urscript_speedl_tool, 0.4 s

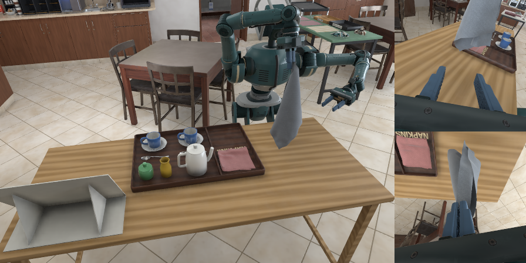R 386 416 1100, 7 95 -30, 90 7 43, 2. L 639 661 1174, -82 31 -49, -51 0 86, 50. Base. Camera 863, -2 56 83, 100 4 0

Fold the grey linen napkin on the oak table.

speedl(in_tool([-0.011, 0.003, 0.000, 0.01, -0.03, 0.56]), a=5) # right
rq_move(247) # right
speedl(in_tool([-0.011, 0.018, 0.032, 0.02, 0.13, -0.01]), a=5) # left
rq_move(138) # left
set_base([0.000, 0.000, 0.000])
